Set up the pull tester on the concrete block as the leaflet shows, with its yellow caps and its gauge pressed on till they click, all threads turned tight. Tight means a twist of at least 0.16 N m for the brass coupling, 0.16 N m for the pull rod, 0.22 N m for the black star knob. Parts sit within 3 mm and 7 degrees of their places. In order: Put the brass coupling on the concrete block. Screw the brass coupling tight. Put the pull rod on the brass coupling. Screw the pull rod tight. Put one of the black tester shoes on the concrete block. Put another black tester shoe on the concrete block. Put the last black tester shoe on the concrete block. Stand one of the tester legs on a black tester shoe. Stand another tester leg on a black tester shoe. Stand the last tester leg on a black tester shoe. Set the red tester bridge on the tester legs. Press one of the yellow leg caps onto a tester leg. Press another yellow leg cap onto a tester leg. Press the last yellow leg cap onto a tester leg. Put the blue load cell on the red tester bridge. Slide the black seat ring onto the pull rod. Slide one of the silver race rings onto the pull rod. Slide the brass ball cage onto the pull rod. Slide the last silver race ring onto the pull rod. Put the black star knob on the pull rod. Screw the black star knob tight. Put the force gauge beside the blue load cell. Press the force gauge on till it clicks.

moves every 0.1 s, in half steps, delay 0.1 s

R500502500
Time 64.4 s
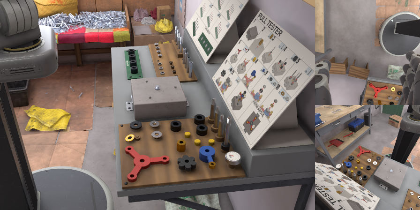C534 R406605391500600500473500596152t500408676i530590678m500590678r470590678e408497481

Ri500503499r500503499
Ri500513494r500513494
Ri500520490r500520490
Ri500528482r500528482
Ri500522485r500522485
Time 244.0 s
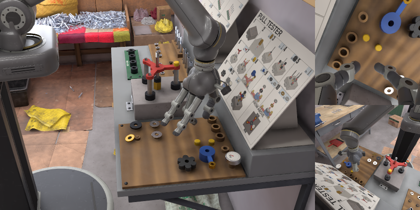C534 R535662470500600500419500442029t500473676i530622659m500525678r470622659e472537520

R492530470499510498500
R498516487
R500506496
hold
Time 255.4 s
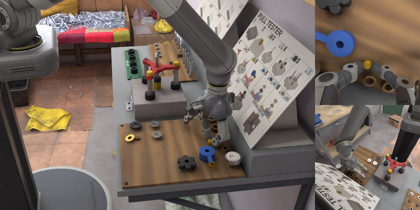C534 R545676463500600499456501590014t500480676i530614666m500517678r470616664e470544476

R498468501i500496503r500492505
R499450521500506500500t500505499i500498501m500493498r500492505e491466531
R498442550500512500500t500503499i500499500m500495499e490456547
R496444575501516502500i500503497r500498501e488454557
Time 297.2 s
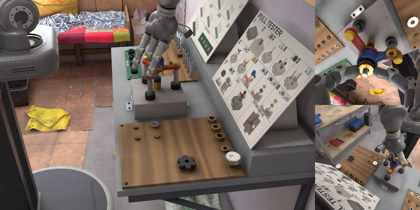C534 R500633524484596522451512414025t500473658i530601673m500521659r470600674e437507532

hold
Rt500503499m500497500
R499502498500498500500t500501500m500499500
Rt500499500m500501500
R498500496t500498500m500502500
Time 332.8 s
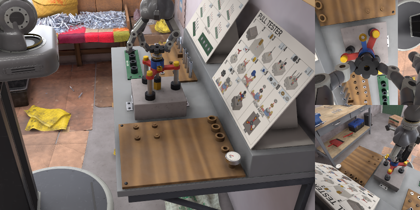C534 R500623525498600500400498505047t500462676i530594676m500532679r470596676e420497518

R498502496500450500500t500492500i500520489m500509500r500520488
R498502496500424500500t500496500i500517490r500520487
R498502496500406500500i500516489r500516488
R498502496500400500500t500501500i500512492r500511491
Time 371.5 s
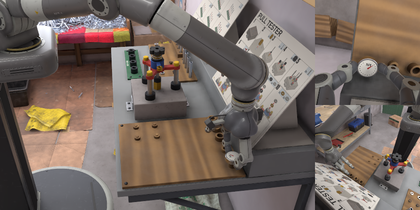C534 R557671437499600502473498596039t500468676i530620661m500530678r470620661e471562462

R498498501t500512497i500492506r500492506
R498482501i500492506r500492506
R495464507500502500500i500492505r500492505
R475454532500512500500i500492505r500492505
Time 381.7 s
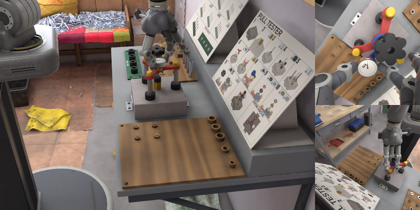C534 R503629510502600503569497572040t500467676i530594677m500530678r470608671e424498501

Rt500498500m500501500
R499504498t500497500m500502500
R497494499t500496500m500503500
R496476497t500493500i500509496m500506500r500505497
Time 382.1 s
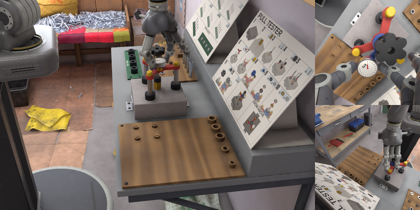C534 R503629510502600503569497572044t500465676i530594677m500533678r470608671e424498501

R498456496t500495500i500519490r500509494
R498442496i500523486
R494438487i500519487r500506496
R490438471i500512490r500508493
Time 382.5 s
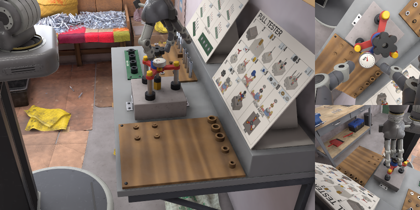C534 R502618510503600503569496572054t500460676i530613666m500538678r470615665e418496503

R485446447t500492500i500508493m500508500r500508493
R479462421t500484500i500505496m500516500r500505496
R475474408t500483500m500516500r500503497
R472478407i500501499r500505496
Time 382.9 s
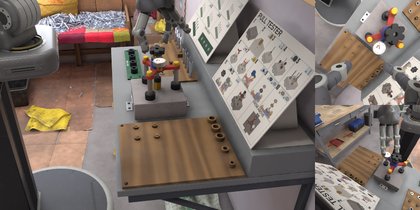C534 R499607497503600503569496572073t500452676i530624657m500548679r470620661e410493503

R476484423r500504496
R484488443
R492494466i500501499
R497500488
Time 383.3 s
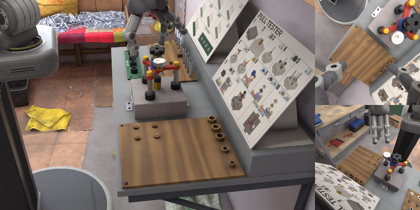C534 R495603482503600503569496572089t500443676i530624657m500555678r470624657e406493502

hold
hold
hold
R499502498
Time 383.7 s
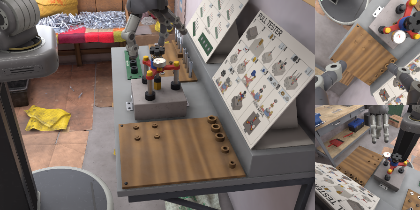C534 R494603481502600503569497572089t500443676i530625657m500555678r470624657e406493502

hold
hold
hold
hold
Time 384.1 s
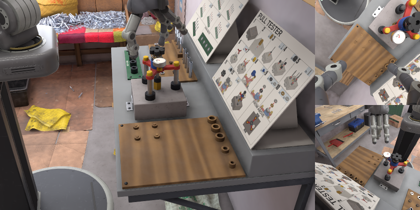C534 R495603482502600502569497572089t500443676i530625657m500555678r470624657e406493502

hold
hold
hold
hold
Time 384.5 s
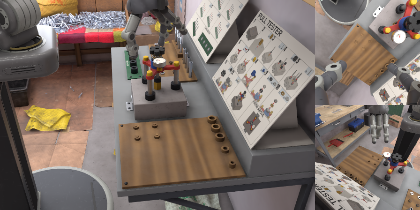C534 R494603481502600503569497572089t500443676i530625657m500555678r470624657e406493502

hold
hold
hold
hold
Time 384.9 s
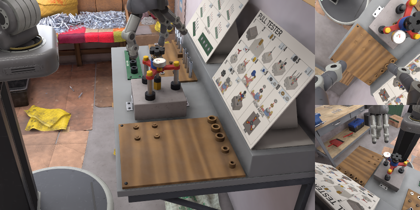C534 R494603481502600503569497572089t500443676i530625657m500555678r470624657e406493502

done
